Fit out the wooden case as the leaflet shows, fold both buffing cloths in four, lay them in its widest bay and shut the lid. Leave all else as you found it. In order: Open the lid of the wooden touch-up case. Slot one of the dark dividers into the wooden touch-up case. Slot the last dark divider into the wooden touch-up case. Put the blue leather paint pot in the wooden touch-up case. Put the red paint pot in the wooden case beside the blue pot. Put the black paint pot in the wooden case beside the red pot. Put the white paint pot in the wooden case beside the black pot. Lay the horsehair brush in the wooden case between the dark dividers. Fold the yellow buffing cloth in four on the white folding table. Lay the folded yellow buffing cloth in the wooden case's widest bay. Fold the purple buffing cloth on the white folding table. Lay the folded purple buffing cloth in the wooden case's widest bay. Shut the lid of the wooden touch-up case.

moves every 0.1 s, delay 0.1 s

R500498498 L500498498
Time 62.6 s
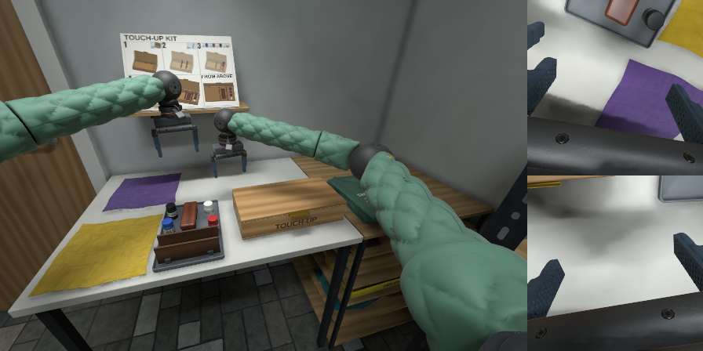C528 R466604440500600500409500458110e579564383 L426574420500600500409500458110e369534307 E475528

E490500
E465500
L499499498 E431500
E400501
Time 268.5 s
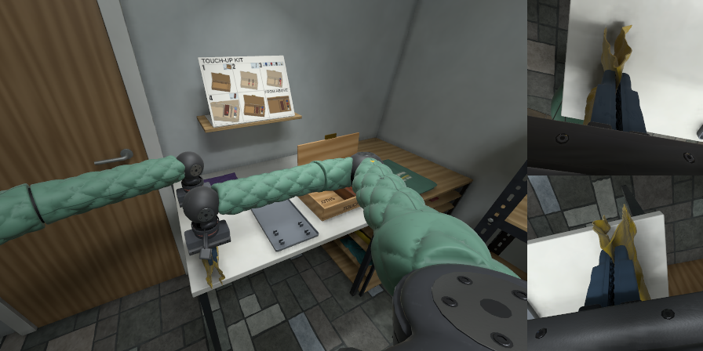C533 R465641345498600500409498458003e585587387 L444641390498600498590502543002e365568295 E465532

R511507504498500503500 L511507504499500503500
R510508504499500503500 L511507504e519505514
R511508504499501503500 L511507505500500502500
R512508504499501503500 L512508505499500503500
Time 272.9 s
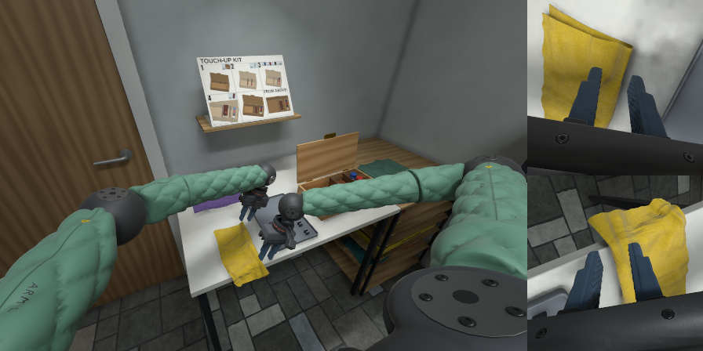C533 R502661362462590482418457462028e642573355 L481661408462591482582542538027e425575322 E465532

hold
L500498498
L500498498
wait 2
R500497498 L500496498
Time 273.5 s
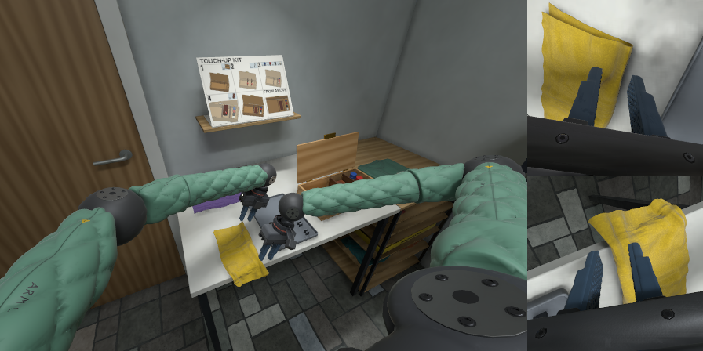C533 R502661362462590482418457462028e642573356 L481660408462591482582542538027e425575322 E465532

R500491498e498493502 L500490498e511498501
R500483499e498484502 L499483498e511489501
R500475499e498479502 L499476498e511483501
R500473498e499481501 L500473498e511484501
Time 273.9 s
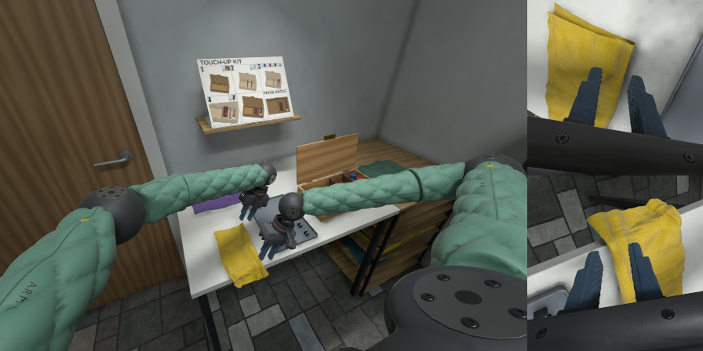C533 R502660362461590482418457462028e642573355 L481660408462591482582542538027e425574321 E465532

R499475498e498482501 L500475498e511485501
R500476499e498480502 L500475499e512484501
R500480499e498482502 L499480499e512487501
R500480499e498483502 L500479499e512487501
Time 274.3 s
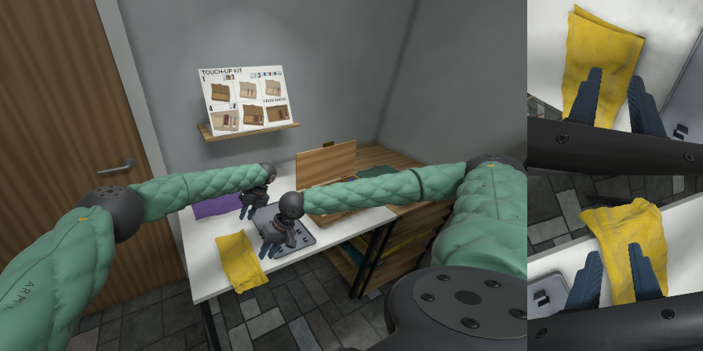C533 R502658362462591482418457462028e642571355 L481658408462591482582542538027e424573322 E465532

R499482498e497485502 L500481498e511489501
R499482499e498485502 L500482498e512489501
R500482498e498485502 L499483498e512490500
R500485498e497485502 L499485498e513490501
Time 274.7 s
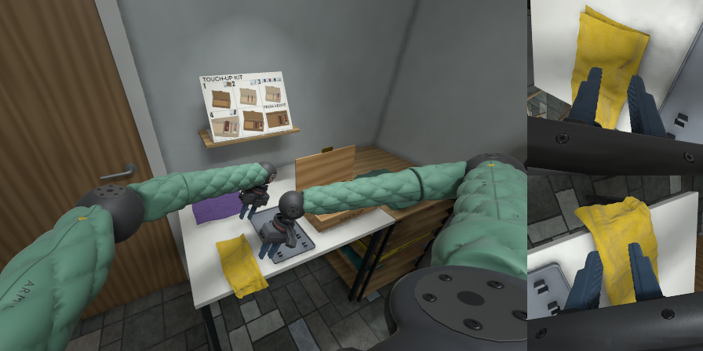C533 R502659362461590482418457462028e642571355 L481658408462591482582542538027e424573321 E465532

Re497492502
L500497498
hold
hold
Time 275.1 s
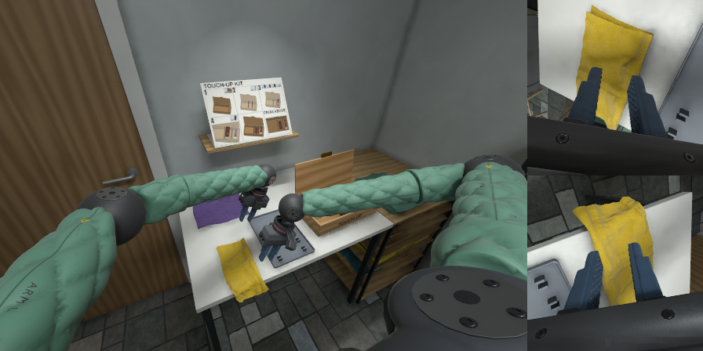C533 R502661362462591482418458462028e642573356 L481661408462591482582542538027e425575322 E465532

hold
R500502495504498498500 L496497496501500499500
R500508492507497497500 L491497495502500497504
R500514488511495496500 L486497494503500495500
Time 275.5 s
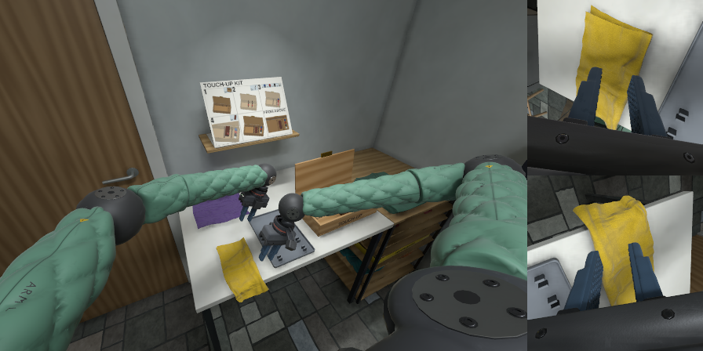C533 R502662361463592484418460459028e640574356 L480660407463591483583541538027e421574321 E465532

R501517486514493495503 L484496493503500493506
R501518485514493494500 L484496493503500493500
R501519485515493494504 L484496493503500493500
R501518486514493495500 L485497493503500493500
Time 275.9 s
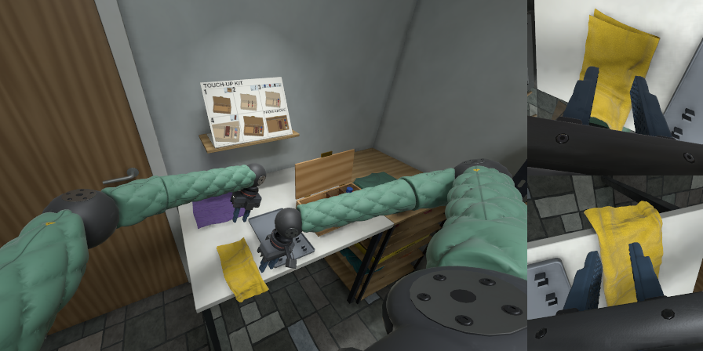C533 R502669357470595497420473447031e638578358 L474659405471595486586532540033e411574318 E465532

R501518485514493495500 L484497493503500493504
R501517486515493495500 L484496493503500493500
R501517486515493495500 L484496493503499493500e479502491
R500518486515494494500e483520509 L484496493503499494500e480503491
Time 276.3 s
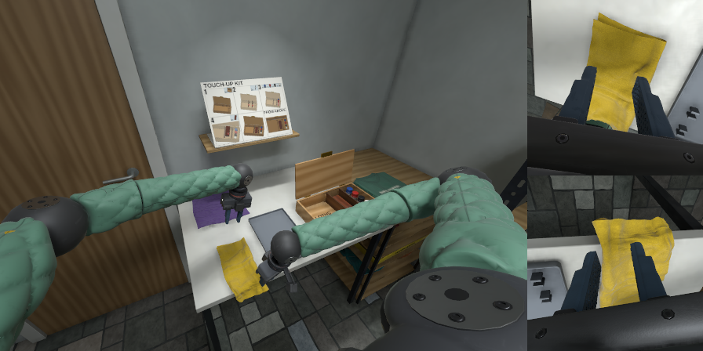C533 R503678351477596518426494433032e632588361 L467659403482598492589520541037e395574312 E465532

R499518487515494494505 L483495493504500494504
R498514490514493495500 L484497493503500493500
R498511492514493494508 L484497493503500493500
R498509493515493494500 L485497493503500493500
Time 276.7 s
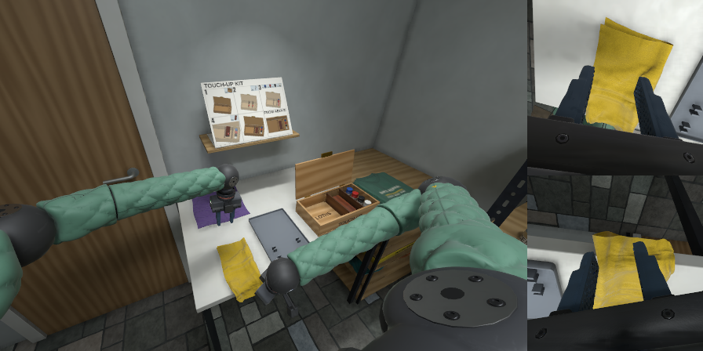C533 R503686347482592536433515427040e625598364 L460658400492600496590509542041e383576306 E465532

R498509493515493495504 L484497493503500494503
R497510494514493495500 L483498492502500496500
R497510494515493495503 L482498491501500497500
R497510494515493494500 L480498491e488500492
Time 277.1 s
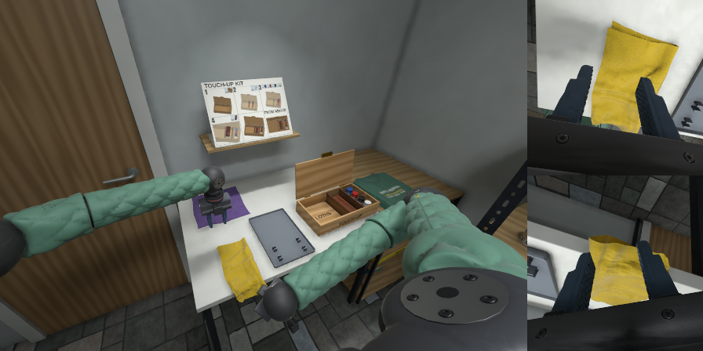C533 R502690344484583553443536426047e618608365 L453657398499600500591501542044e374578300 E465532

R496509494515493494503 L479498491e490498494
R496509494515493495500 L480498491e491500494
R496508494514494495504e481516502 L481500491e490505493
R496507495514494495500 L481499491
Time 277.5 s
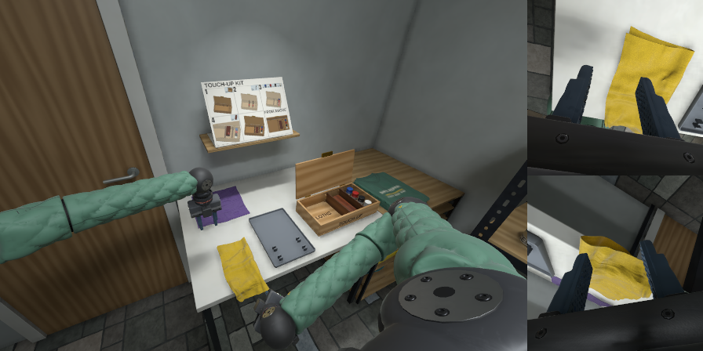C533 R501694343484573567453554430050e612615365 L446657395500600500591500542044e369576297 E465532

R495506496515493495504 L480499491
R496505497515493494500 L480500491
R496503497515493494504 L480500490500500500503
R496501498514493495500 L480499490
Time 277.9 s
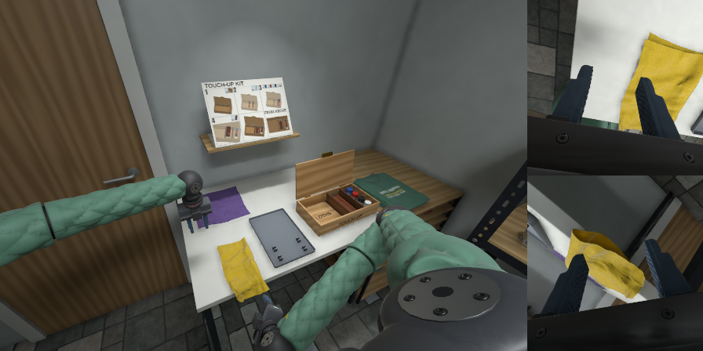C533 R499698341481556581466573441062e604624365 L436658391500600500591500542044e361577291 E465532

R497500498514493495504e486507503 L481499491
R497500499515493495500 L480499491e492500493
R496499499515493495504e492509498 L481500491
R496498500515493494500e501511492 L480499490
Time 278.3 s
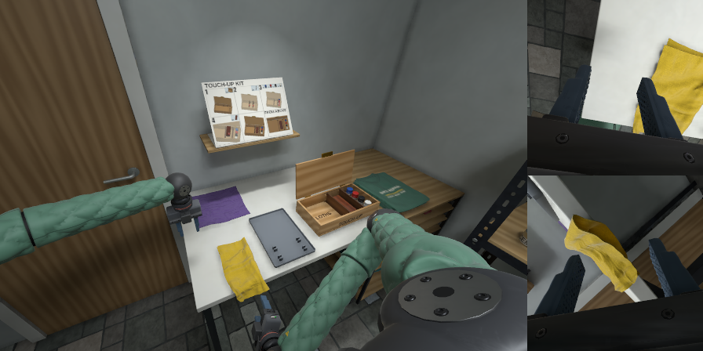C532 R498698341476539589477587456070e599628365 L428658388500600500591500542047e356576286 E465532

R496498499514493494504e505512489 L481500490
R496498500515493495500e506511489 L479499490
R495497500515493495505e506509490 L480499491
R495497500514493495500e507508490 L481499491
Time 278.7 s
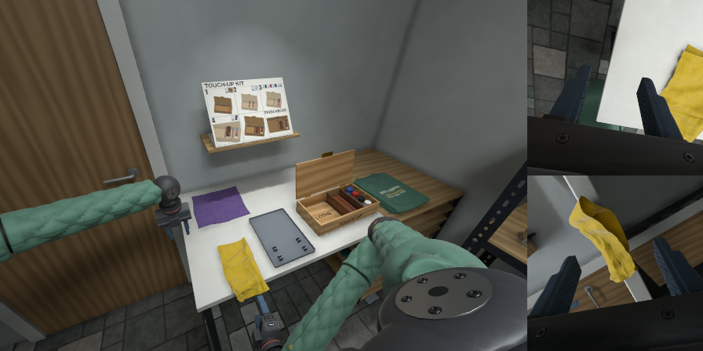C532 R496698342470524592488595472074e601632361 L421658385500600500591500542047e351576282 E465532

R496497499514493495503e508507490 L481500491500500500503
R497498499513494496500e509507490 L483500492
R496498499511495496500e508506490 L485499493
R497498499509496497500e505503495 L488499494
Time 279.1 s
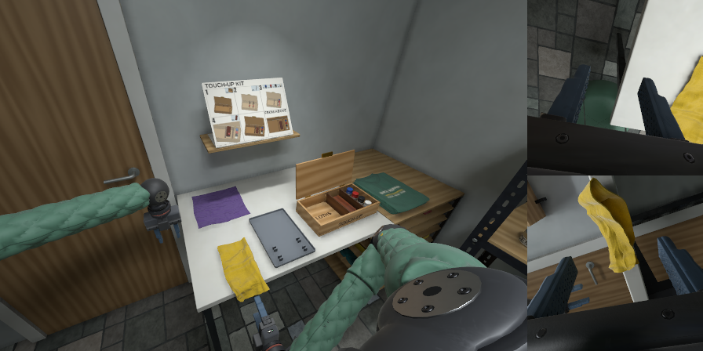C532 R494697342461506592497600493082e606636355 L412659382500600500591500542050e346575276 E465532

R498498499506497498500 L491499495
R499499499503498499500
hold
hold
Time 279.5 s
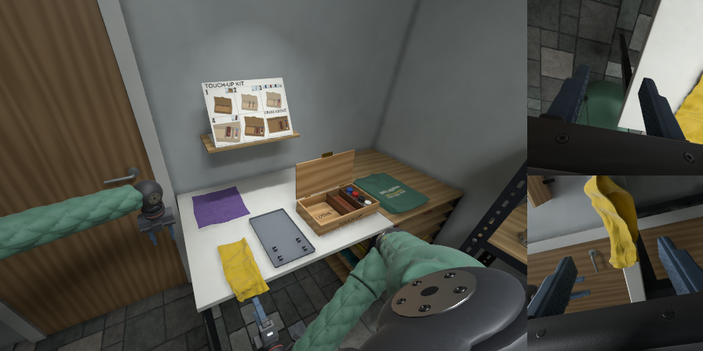C532 R494697342458500591500600500082e606636355 L409659380500600500591500542050e345575274 E465532

hold
R497502506
R493505514
R490504520
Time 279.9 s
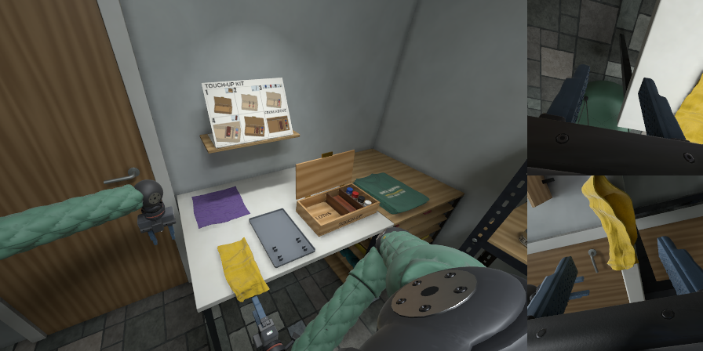C532 R492699345458500591500600500082e605636356 L409659380500600500591500542050e345575274 E465532

R489502523
R489500521e493494509
R491499517
R494498511
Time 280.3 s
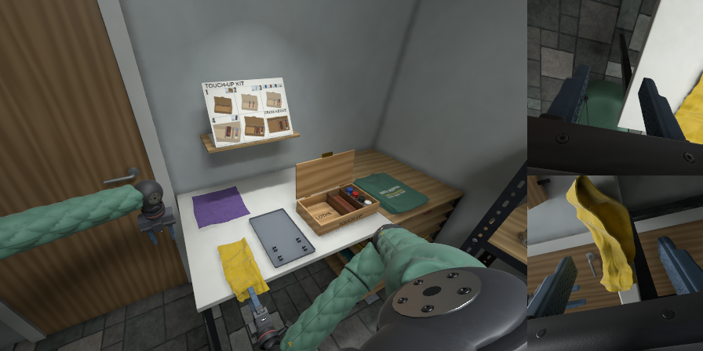C532 R488700355458500591500600500082e603634358 L409659380500600500591500542050e345575274 E465532

R497498505500500500485
R499497502
R500496500500500500469
R500495498
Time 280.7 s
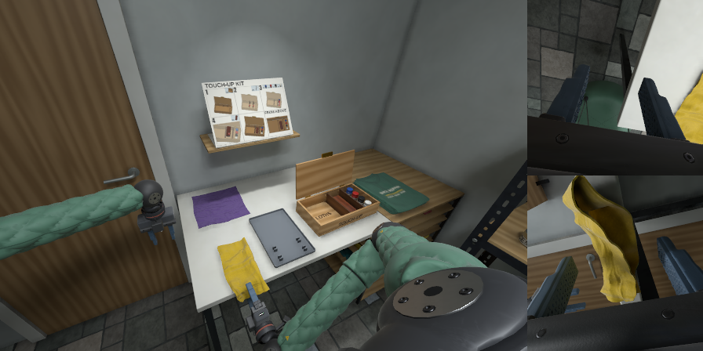C532 R487699357458500591500600500059e604634359 L409659380500600500591500542050e345575274 E465532

R500494497500500500477
R501494496
R502494496500500500484
R502495496
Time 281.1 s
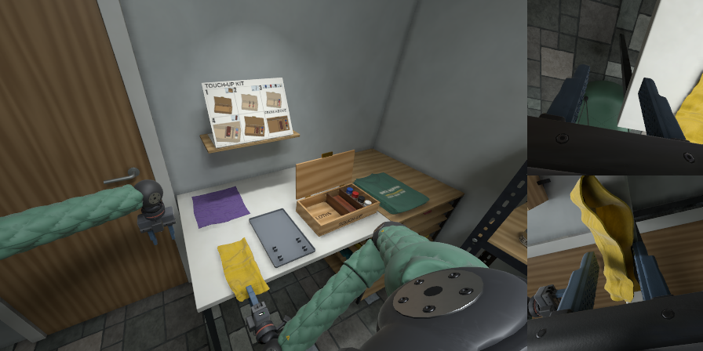C532 R487697356458500591500600500020e605633359 L409659380500600500591500542050e345575274 E465532

R501495497
hold
hold
R500499498500500500481
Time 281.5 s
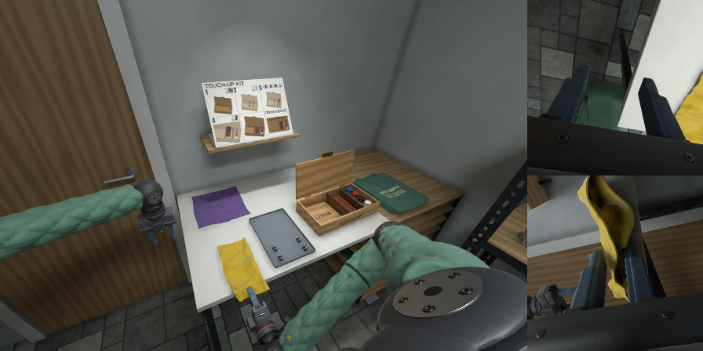C532 R488696355458500591500600500020e605633359 L409659380500600500591500542050e345575274 E465532

hold
hold
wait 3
R499491500497500498500
R499483501493500496500
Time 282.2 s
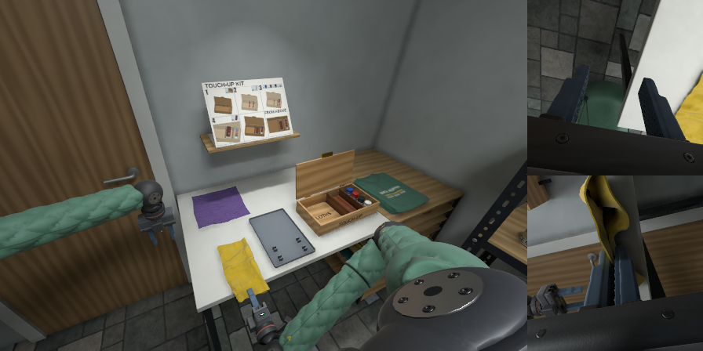C532 R488696355458501591500600499003e606632359 L409659380500600500591500542050e345575274 E465532

R499476502490500495500e508479510
R498472502488500494500e509476512
R497469503486500493500e510473512
R497470504486500494500
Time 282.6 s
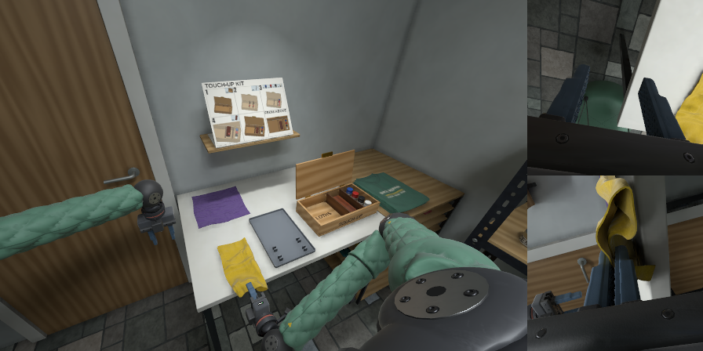C532 R487686356459519589508598483003e610622363 L409659380500600500591500542050e345575274 E465532

R496473505486500494500
R496476507486500493500
R495476509485500493500
R495477509485500494500
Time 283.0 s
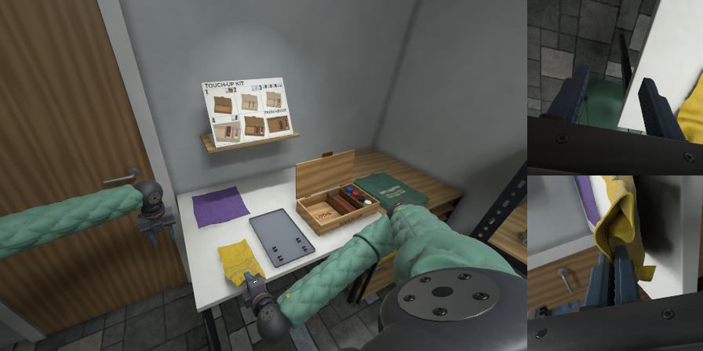C532 R486675359462542583518591462003e614612366 L409659380500600500591500542050e345575274 E465532

R495478509486500494500
R495478510486500493500e499474512
R494478509486500493500
R494478509486500493500
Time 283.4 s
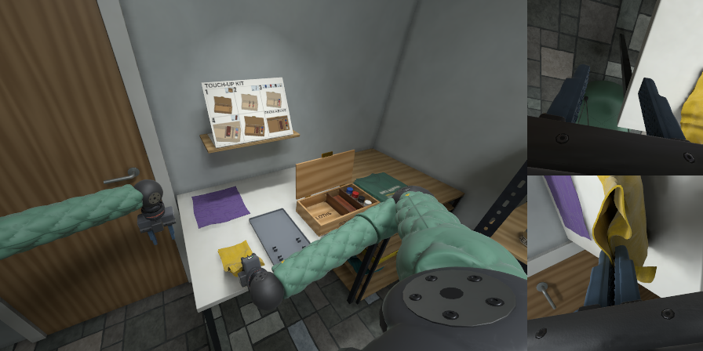C532 R483666364467562571526579444003e614601370 L409659380500600500591500542050e345575274 E465532

R495478509486500493500
R496477510485500493500
R495476510485500494500
R495475511486500494500
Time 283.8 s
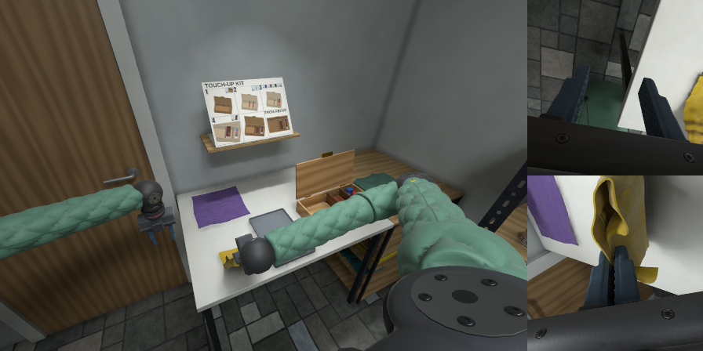C533 R482658368473577558533564431003e614594373 L409659380500600500591500542050e345575274 E465532

R494473513486500493500
R494473513485500493500
R494472513485500493500e488481511
R495473512485500493500
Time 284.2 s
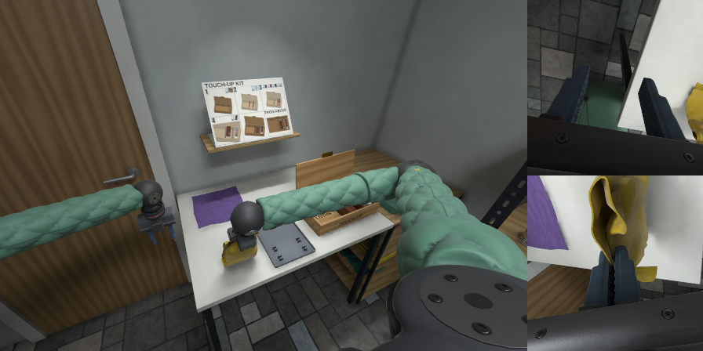C533 R479647374481589541538545419003e612586376 L409659380500600500591500542050e345575274 E465532

R495472512486500493500
R495472512486500493500
R497472513486501493500
R501475514486502494500
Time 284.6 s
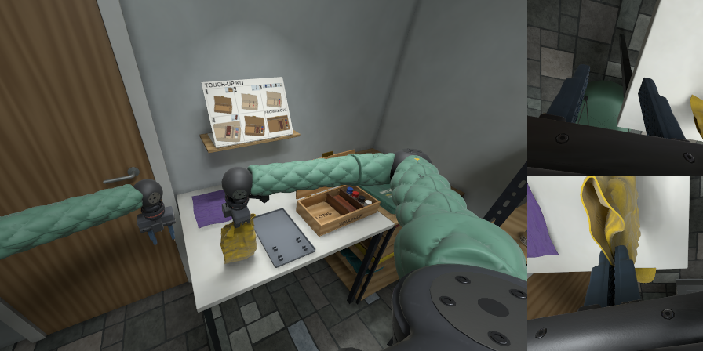C533 R477636380491597521541523412003e607579380 L409659380500600500591500542050e345575274 E465532

R506479514491507497500
R511483513496512499500
R515484513498515499500
R517485514498516499500
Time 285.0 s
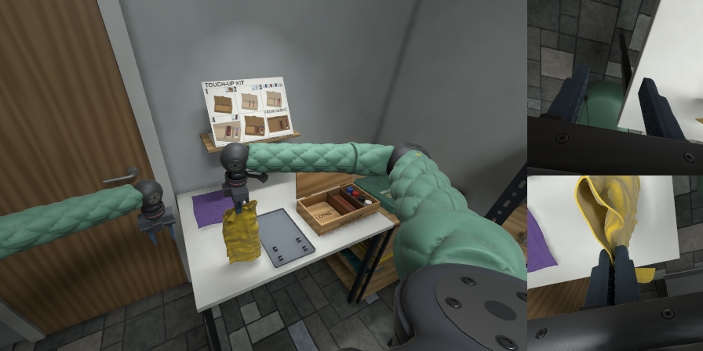C533 R480626387497600507530507405003e609575380 L409659380500600500591500542050e345575273 E465532

R517486514498516499500
R517487514498516499500
R517487514498516500500
R517487514498516500500e509493496
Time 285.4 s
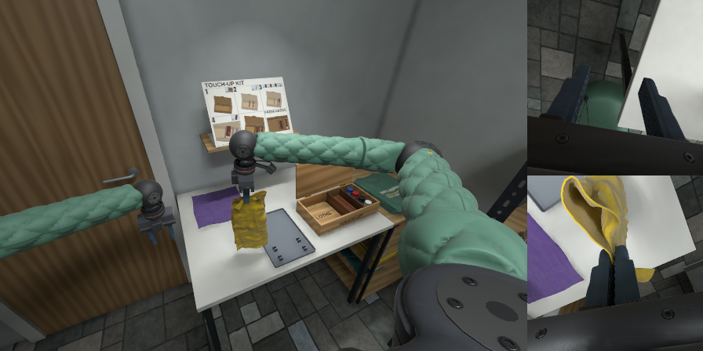C533 R488621394500600504507504400003e614573377 L409659380500600500591500542050e345575273 E465532

R518487513498515500500
R518488513498515500500
R518491512499516499500
R518493511499516499500
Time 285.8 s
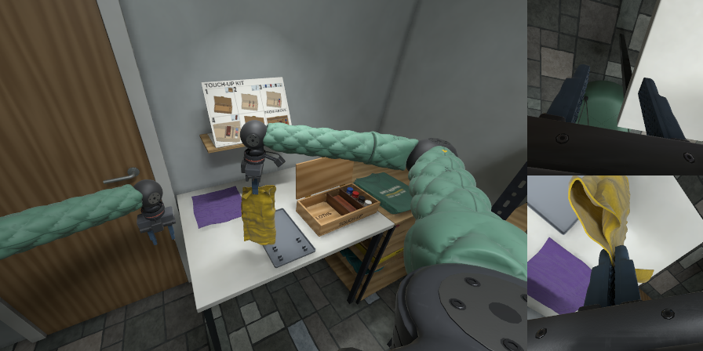C533 R495616401500600500484500401003e620570374 L409659380500600500591500542050e345575273 E465532

R518494511500516500500
R518495511500516500500
R518496510500516500500
R518497510500515500500
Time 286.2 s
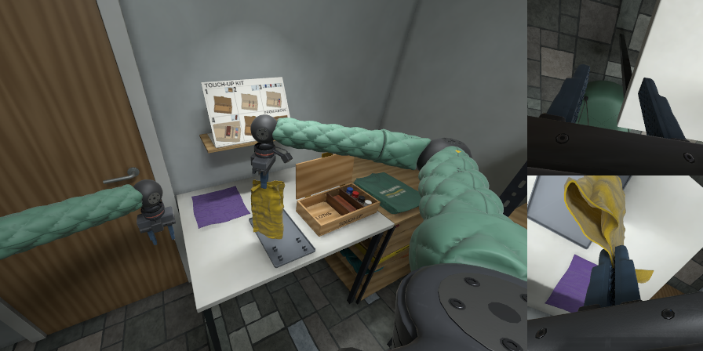C533 R503615406500600500460500408003e625568371 L409659380500600500591500542050e345575273 E465532

R518497510501515500500
R518496510501516500500
R518496510500516500500
R518497510500515500500
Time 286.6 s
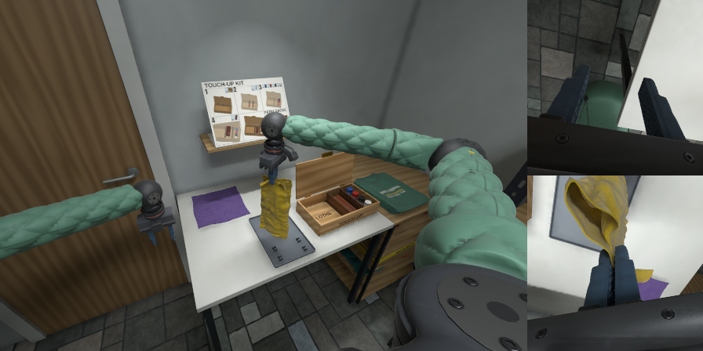C533 R511614411500600500440500420003e631567367 L409659380500600500591500542050e345575273 E465532

R518497510500515500500
R518497510500516500500
R518496510500516500500
R518496510500515499500
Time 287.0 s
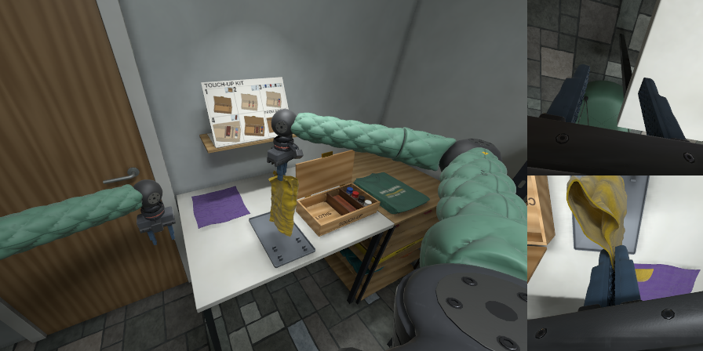C533 R519613416500600500423500436003e635566363 L409659380500600500591500542050e344575273 E465532

R517497509501514499500
R513497507501512500500
R510497505500509500500
R507497503500507500500
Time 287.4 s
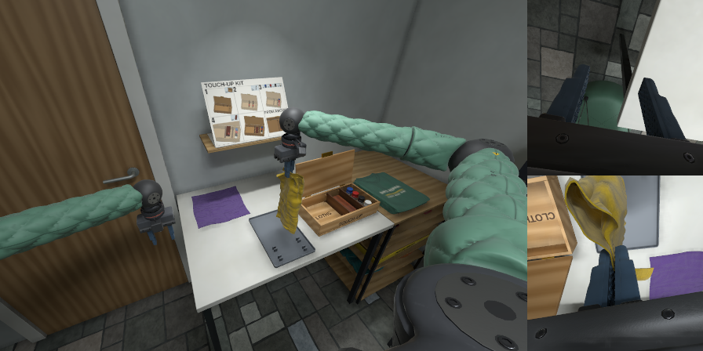C533 R526613421500600500412500452003e638565361 L409659380500600500591500542050e344575273 E465532

hold
hold
R500498498
hold
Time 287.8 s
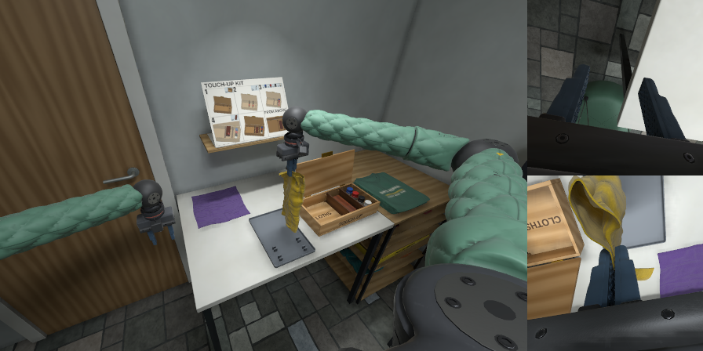C533 R527613421500600500410500456003e638565360 L409659380500600500591500542050e344575273 E465532

hold
hold
hold
hold
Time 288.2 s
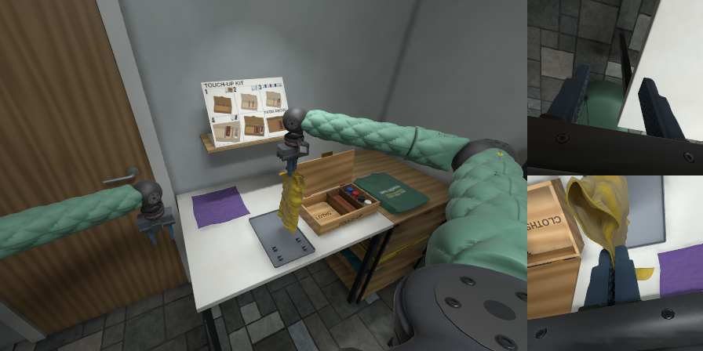C533 R527613421500600500410500456003e638565360 L409659380500600500591500542050e344575273 E465532

hold
hold
hold
hold
